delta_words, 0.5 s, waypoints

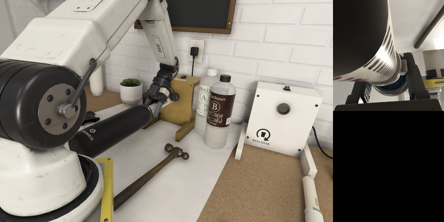R -44 277 621, -32 80 -51, 85 0 -53, 38. Camera 405, 2 40 92, 100 -4 0

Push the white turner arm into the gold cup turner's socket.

R up 2 tipnear 1 tipleft 1 close 10
